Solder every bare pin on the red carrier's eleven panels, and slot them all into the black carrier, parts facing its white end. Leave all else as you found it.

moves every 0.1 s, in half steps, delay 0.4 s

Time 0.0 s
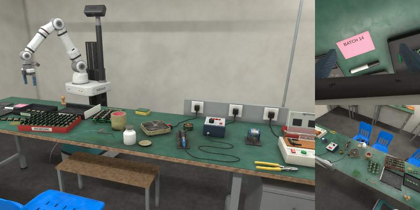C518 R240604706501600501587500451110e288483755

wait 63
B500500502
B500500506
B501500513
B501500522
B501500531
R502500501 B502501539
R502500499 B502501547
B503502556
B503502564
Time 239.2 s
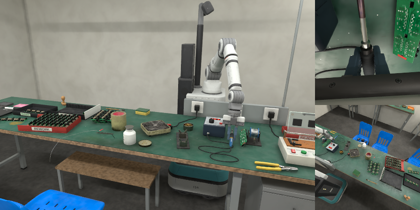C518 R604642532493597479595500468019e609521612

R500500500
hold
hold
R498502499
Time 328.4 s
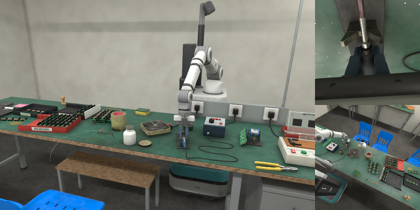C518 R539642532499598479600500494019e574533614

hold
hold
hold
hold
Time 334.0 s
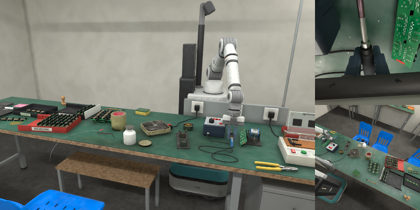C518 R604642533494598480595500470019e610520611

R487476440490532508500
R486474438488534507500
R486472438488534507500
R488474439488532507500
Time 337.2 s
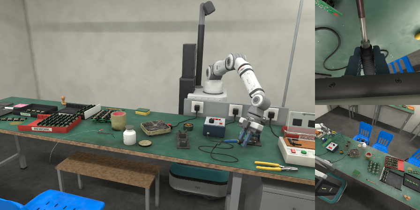C518 R607637505461589479548500413019e622543601

hold
hold
hold
R497498497499498502500
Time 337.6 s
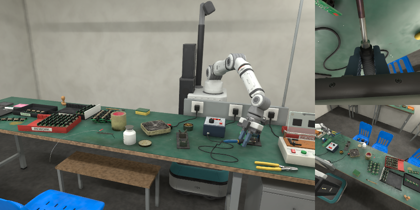C518 R607637505461589479548500413019e622543601

R490482491497484503500
R480466490497470503500
R472472513499464502500
R468494541500464500500
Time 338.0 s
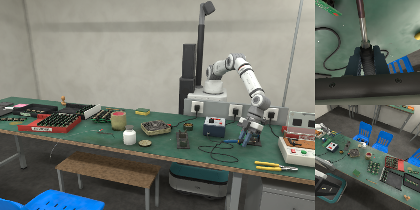C518 R607637505461589479548500413019e622543601

R481524563500464500500
R497542570500466500500
R510542546500478500500
R513530514
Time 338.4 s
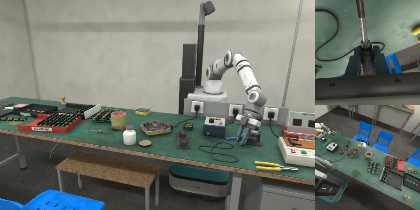C518 R603632505464589471563501423019e619536603

R511520497
R507514496
hold
R502502499
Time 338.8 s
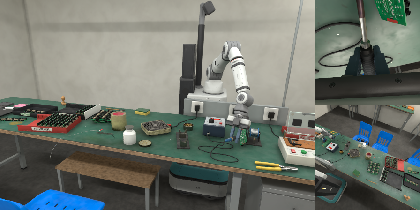C518 R601639517472588463580500439019e616525608

hold
hold
hold
hold
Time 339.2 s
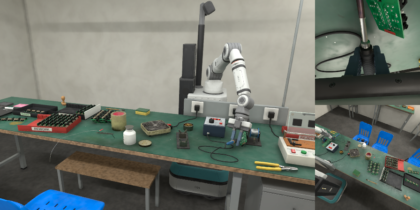C518 R603642517472589463580500440019e617528607

hold
hold
hold
hold
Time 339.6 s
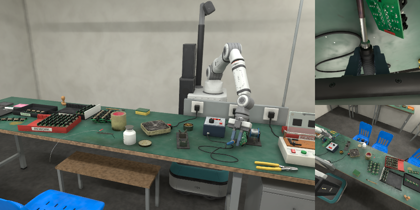C518 R603642517472589464580500440019e617528607

hold
hold
hold
hold
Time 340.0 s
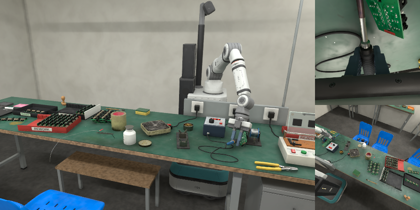C518 R603642517472589464580500440019e617528607

hold
hold
hold
hold
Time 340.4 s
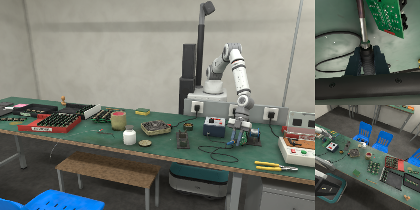C518 R603642517472589464580500440019e617528607

hold
hold
hold
hold
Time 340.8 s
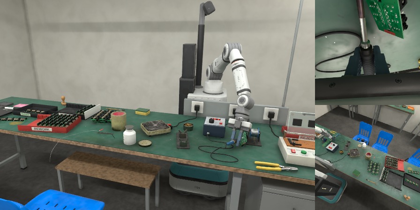C518 R603642517472589464580500440019e617528607

hold
hold
hold
hold
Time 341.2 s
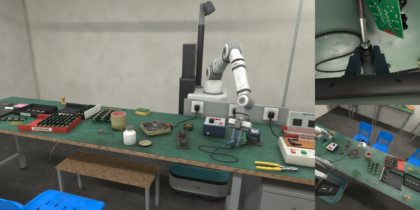C518 R603642517472589464580500440019e617528607

hold
hold
R500498500500500500500
R493488509502498499500
